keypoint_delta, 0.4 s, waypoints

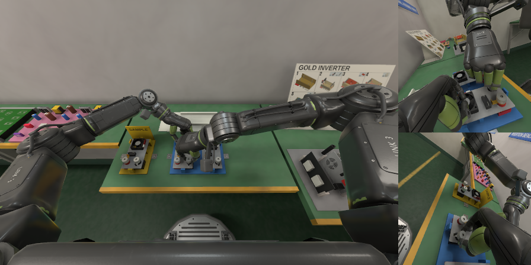R -39 443 242, 0 100 1, -95 0 31, 5, tips 13 32 124, 16 59 125, 7 45 63, -10 43 56, -22 42 51. L -58 456 323, 14 90 -40, -99 13 -6, 0, tips 18 -38 105, 19 -56 108, 6 -44 74, -10 -40 66, -21 -39 60. Base. Head 0 50. Camera 497, 0 77 64, 100 0 0

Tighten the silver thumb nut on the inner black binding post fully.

R500500500495500500506500499t512528489i504477490m500500500r500499500l500500500 L500506500496499498505498499t497503503i500500500m500500500r500500500l500500500 B500500500
